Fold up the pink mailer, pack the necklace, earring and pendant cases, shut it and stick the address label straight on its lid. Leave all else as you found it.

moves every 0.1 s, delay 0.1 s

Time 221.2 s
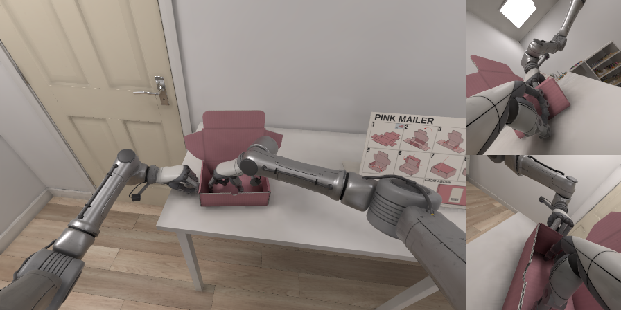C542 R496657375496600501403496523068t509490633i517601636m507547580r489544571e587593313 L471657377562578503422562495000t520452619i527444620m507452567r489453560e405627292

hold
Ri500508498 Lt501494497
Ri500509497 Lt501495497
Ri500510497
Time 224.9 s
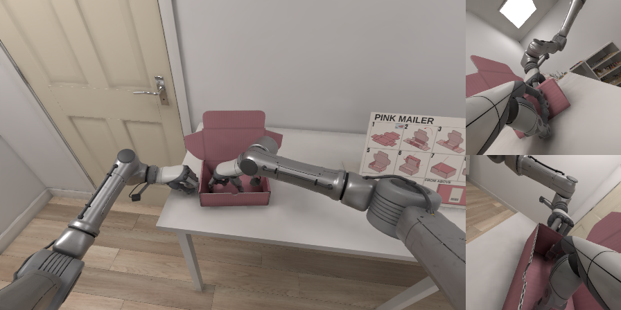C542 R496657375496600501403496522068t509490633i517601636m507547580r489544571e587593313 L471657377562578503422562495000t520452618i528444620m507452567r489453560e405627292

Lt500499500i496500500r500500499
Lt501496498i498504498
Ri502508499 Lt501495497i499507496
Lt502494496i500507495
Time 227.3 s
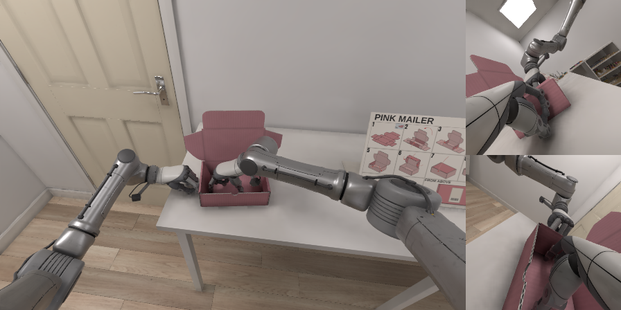C542 R496657375496600501403496522068t509490633i517601637m507547580r489544571e587593313 L471657377562578503422562495000t520452618i528444619m507452567r489453560e405627292

Lt500498499i496502499m500499500r500500499
Lt501496497i498505497r500501500
Ri502509498 Lt501495497i499507496
Li499507496
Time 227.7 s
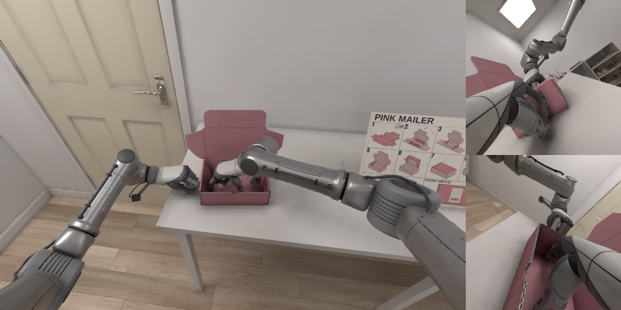C542 R496657375496600501403496523068t509490633i516601636m507547580r489544571e587593313 L471657377562578503422562496000t520452619i526443620m507451567r489453560e405627292

Lt501496498i498504498
Lt500499500i496501500
R499501499500500502500i499508499
Lt501496497i498504497m500501500
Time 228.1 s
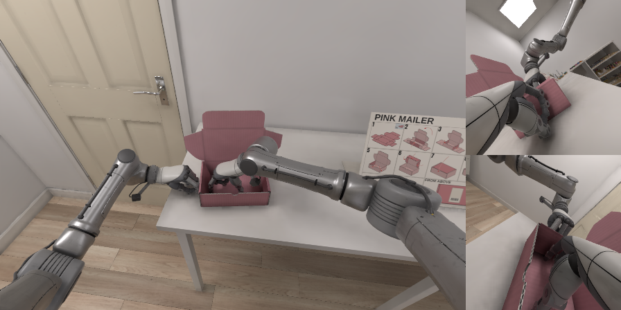C542 R496657375496600501403496522068t509490633i517601636m507547580r489544571e587593313 L471657377562578503422562495000t520452619i527443620m507451567r489453560e405627292

R498501496 Lt502494496i500508495
Ri502509498 Lt502493495i500508494
Ri500510497 Lt501495497i497504497
Ri500511497 Lt500499500i496500500m500499499r500499499
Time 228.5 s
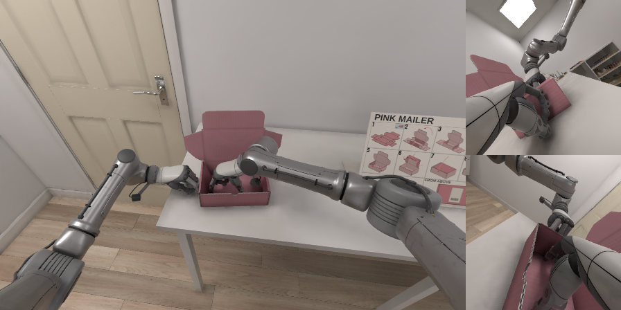C542 R496657375496600501403496522068t509490633i517600637m507547580r489544571e587593313 L471657377562579503422562495000t520452618i528444620m507452567r489453560e405627292

Ri500512497 Lt500499500i496501500m500499500r500499500
Lt501496498i498504498r500500501
Lt501494496i500507495m500500501r500501501
hold
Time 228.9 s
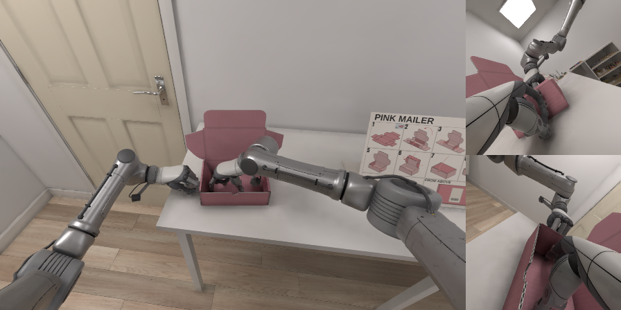C542 R496657375496600501403496523068t509490633i516601636m507547580r489544571e587593313 L471657377562578503422562496000t520452619i526443621m507451567r489453560e405627292

Lt501496498i498504498
Lt500499500i496501500
Ri499511497 Lt501497499i497502499
Lt501496498i498504498
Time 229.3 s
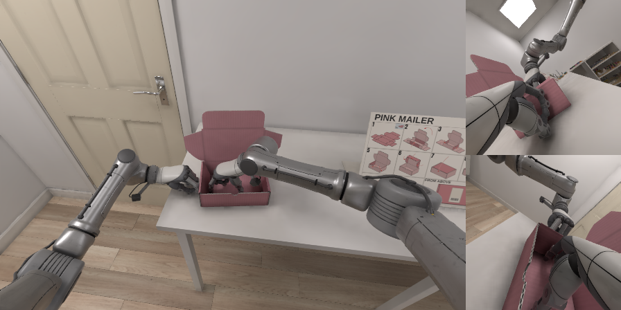C542 R496657375496600501403496522068t509490633i517601637m507547580r489544571e587593313 L471657377562579503422562495000t520452619i528444620m507451568r489454560e405627292

Lt501495497i499506496
hold
Lt500498498i497503498
Lt500499500i496501500
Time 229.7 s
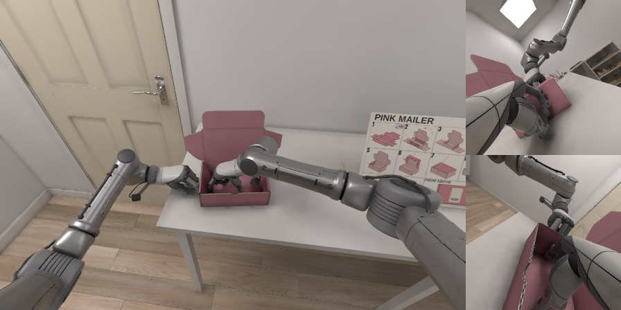C542 R496657375496600501403496522068t509490633i518601636m507547580r489544571e587593313 L471657377562578503422562495000t520452618i528444620m507451568r489454560e405627292

Ri499510498 Lt501497499i497502499
Lt501495498i499505497
Ri502510498 Lt501495497i499506496
Lt501494496i499507495
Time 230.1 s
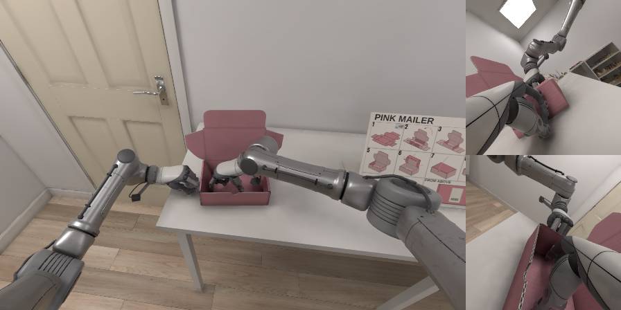C542 R496657375496600501403496522068t509490633i516601637m507547580r489544571e587593313 L471657377562578503422562496000t520452619i527443621m507451568r489454560e405627292

Lt501497498i497503498
Lt500499499i496501499
Ri499510497 Lt500498499
Lt501497498i498504498
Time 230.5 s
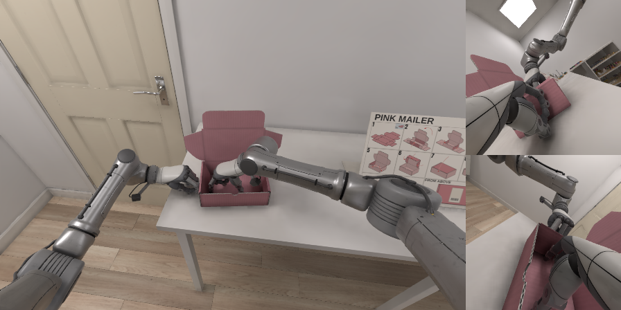C542 R496657375496600501403496522068t509490633i516601636m507547580r489544571e587593313 L471657377562578503422562495000t520452619i527443620m507451568r489454560e405627292

Lt501494497i499507496
Lt501496498i499506497
Ri500509499 Li498505497
Ri499508499 Lt500499500i497501500
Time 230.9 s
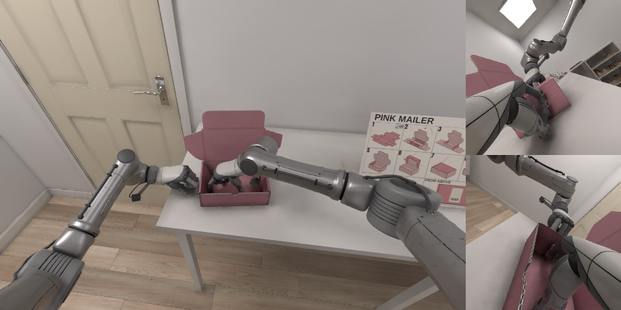C542 R496657375496600501403496522068t509490633i518601636m507547580r489544571e587593313 L471657377562578503422562495000t520452619i528444620m507451568r489454560e405627292

Lt501496498i498504498
Ri500508498 Lt501494496i498506496
Lt501495497i498505496
Ri500509498 Lt501497498i497503498
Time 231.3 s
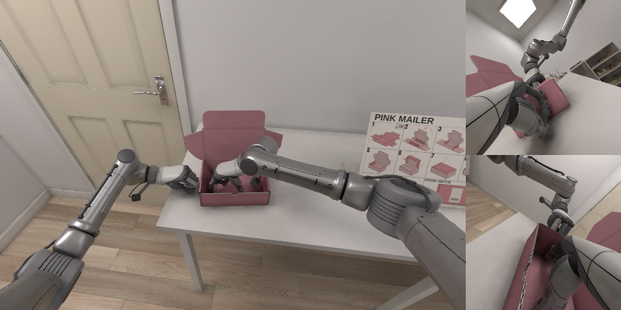C542 R496657375496600501403496522068t509490633i517601637m507547580r489544571e587593313 L471657377562578503422562495000t520452619i528444620m507451568r489454560e405627292

Ri499509498 Lt500499500i496500500m500500499r500499499
Lt501496498i498504498m500501500
Lt501495497i499506496r500499500
Ri502510498 Lr500501501
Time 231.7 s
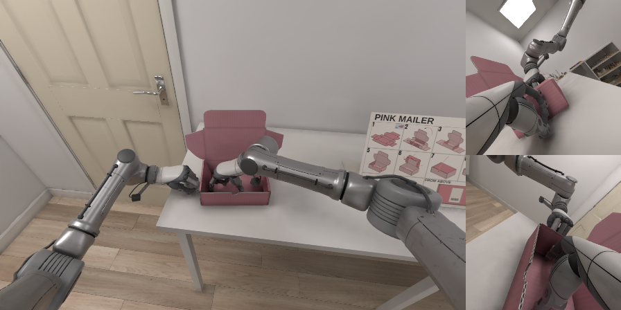C542 R496657375496600501403496523068t509490633i515601637m507547580r489544571e587593313 L471657377562578503422562496000t520452619i526443621m507451567r489453560e405627292

Lt501496498i498504498
Lt500500499i496500500m500499500r500501500
Ri499510497 Lt500498499i496502499
Ri500511497 Lt501496497i498505497
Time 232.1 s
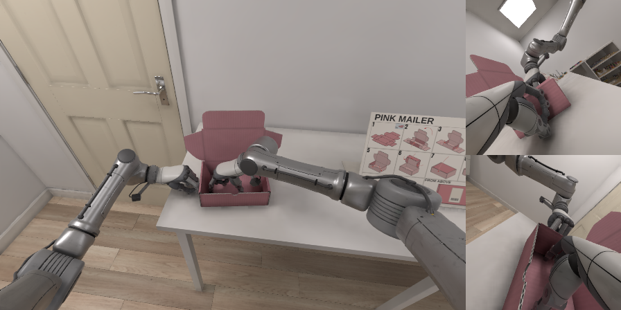C542 R496657375496600501403496522068t509490633i517601637m507547580r489544571e587593313 L471657377562579503422562495000t520452619i527443620m507452568r489454560e405627292

Lt502493496i500508495
Ri501510498 Lt501494497i499506496
Ri500509498 Lt501497499i497502499m500500499r500499499
Lt500499500i496500500
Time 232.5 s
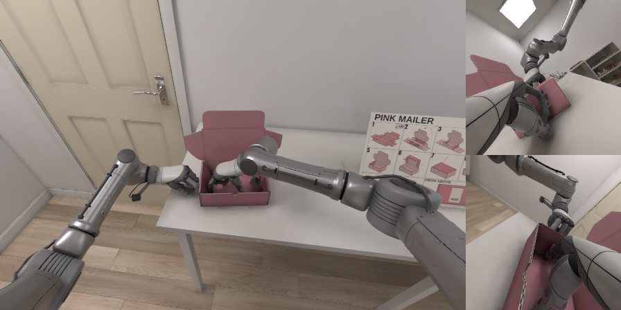C542 R496657375496600501403496522068t509490633i517601636m507547580r489544571e587593313 L471657377562579503422562495000t520452618i528444620m507451568r489454560e405627292

Lt501497499i497502499
Ri501508499 Lt501496497i498505497r500500501
Lt501495497i499506496m500500501
Lt501494496i499507495
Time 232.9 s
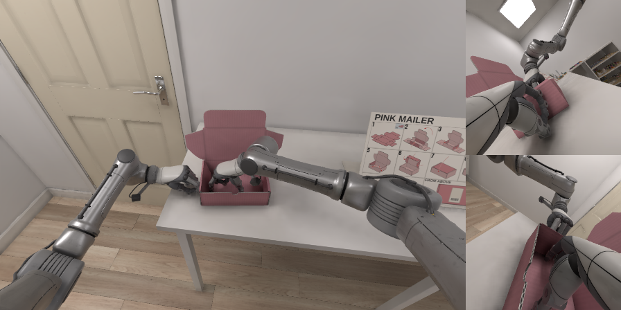C542 R496657375496600501403496523068t509490633i516601636m507547580r489544571e587593313 L471657377562578503422562496000t520452619i527443621m507451567r489453559e405627292

Ri501509498 Lt501496498i498504498
R499501499 Lt500498499i496502499
Ri500510497
Ri500510497 Lt501496497i498504497
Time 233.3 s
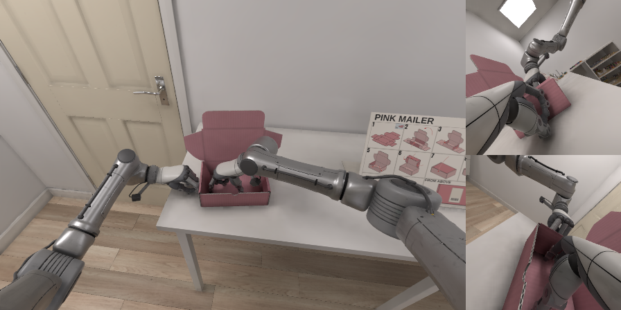C542 R496657375496600501403496523068t509490633i516601637m507547580r489544571e587593313 L471657377562578503422562495000t520452619i527443620m507451568r489453560e405627292

Lt501495497i499506496
Ri501510498 Lt501496497
Ri500508499 Lt501496498i498504498
Ri499508499 Lt501499499i497501499
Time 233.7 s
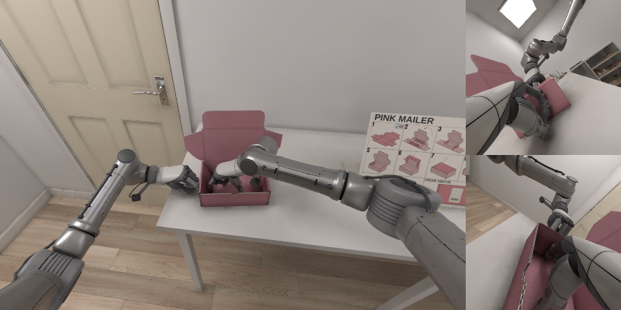C542 R496657375496600501403496522068t509490633i518601636m507547580r489544571e587593313 L471657377562578503422562495000t520452618i528444620m507451568r489453560e405627293

Ri499509498 Lt501497498i497503498
Lt501494497i498506497
Lt501493496i499507495
Ri500510498 Lt501495497i498505497
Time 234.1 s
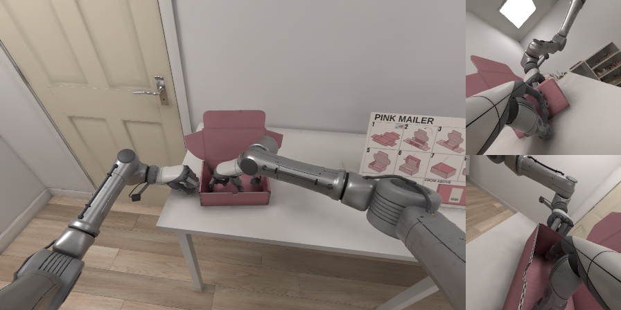C542 R496657375496600501403496522068t509490633i517601637m507547580r489544571e587593313 L471657377562578503422562495000t520452619i527443620m507451568r489453560e405627292

Lt500500499i496500500
Ri499510497 Lt500498499i496501499
Lt501495498i498504498
Ri501511497 Lt502494496i500507495
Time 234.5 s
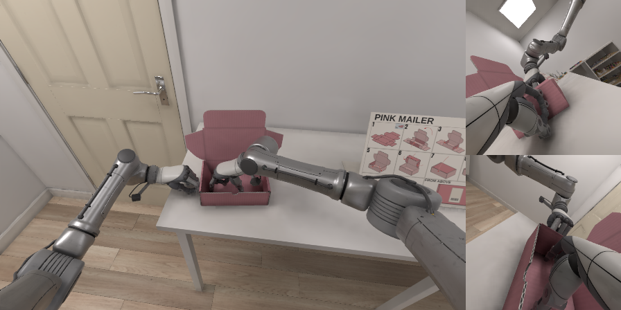C542 R496657375496600501403496523068t509490633i515601636m507547580r489544571e587593313 L471657377562578503422562496000t520452619i526443620m507451568r489453560e405627292

Ri501510498 Lt501495497i499507496
Ri500509499 Lt501497499i497503499
Ri500508499 Lt500499500i496501500m500500499r500500499
Ri500509498 Lt501497498i497503498
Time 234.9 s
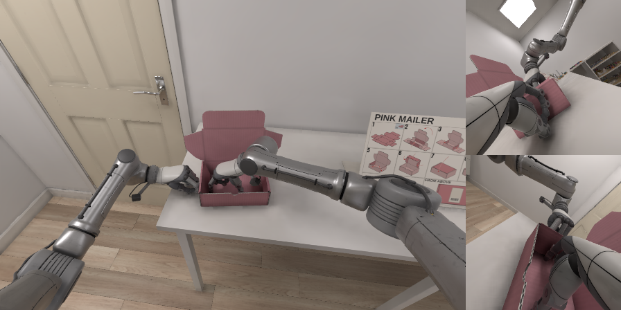C542 R496657375496600501403496522067t509490633i516601637m507547580r489544571e587593313 L471657377562579503422562495000t520451619i528444620m507451568r489453560e405627292

Ri501510497 Lt501496497i498505497
Ri502511497 Lt501495497i499507496m500500501
Lt501494497r500500501
Lt501497498i498503498
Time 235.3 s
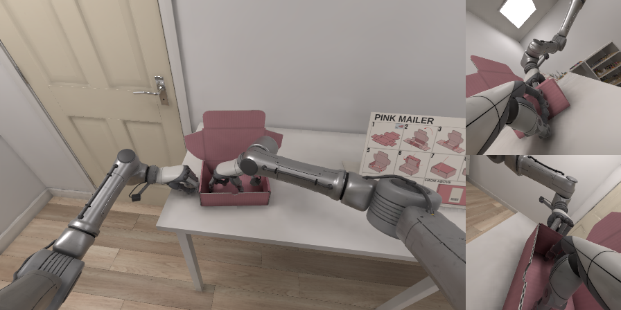C542 R496657375496600501403496522068t509490633i517601636m507547580r489544571e587593313 L471657377562578503422562495000t520452619i528444620m507451567r489453559e405627292

Lt500501500i496500500
Ri499510498 Lt500499499i496501499
Lt501496497i498505497
Lt502493496i500508495
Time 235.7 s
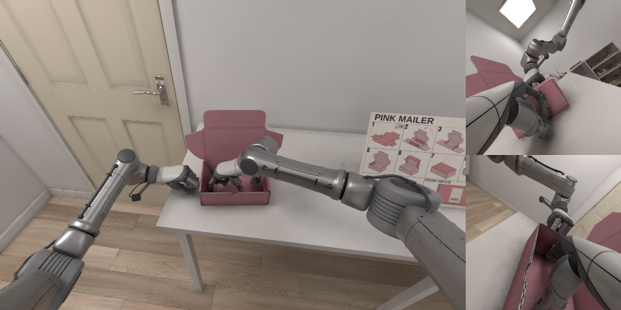C542 R496657375496600501403496523068t509490633i516601636m507547580r489544571e587593313 L471657377562578503422562496000t520452619i526443621m507451568r489453560e405627292

hold
Lt501496498i497503498m500500499r500500499
Lt500499500i496500500
Lt501498499i497502499
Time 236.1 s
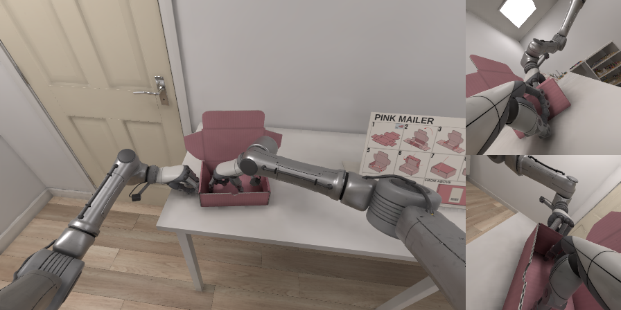C542 R496657375496600501403496522068t509490633i517601637m507547580r489544571e587593313 L471657377562579503422562495000t520452618i528444620m507451567r489453560e405627292

Lt501496498i498504498
Ri502511497 Lt501495497i499507496r500500501
Li499506496m500500501
Lt501497498i498503498
